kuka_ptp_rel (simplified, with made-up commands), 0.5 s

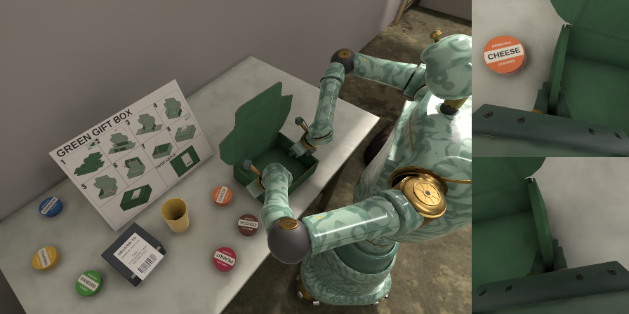R joints 96 8 -113 110 -151 100 96, 417 -19 933, 41 -13 -90, -30 -96 0, 10. L joints 104 52 -126 119 -149 54 57, 488 215 937, 49 -16 -86, -31 -95 0, 10. Torso joints 364. Base. Camera 243 724 1835, 32 -53 -79, -86 -50 -1

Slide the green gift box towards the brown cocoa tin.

R: PTP_REL {A1 0.83, A2 -2.40, A3 -0.83, A4 0.19, A5 0.71, A6 0.44, A7 3.22}
R: GRIP(0.0)
L: PTP_REL {A1 -1.33, A2 2.79, A3 1.61, A4 0.95, A5 0.39, A6 -0.38, A7 -2.95}
L: GRIP(0.0)
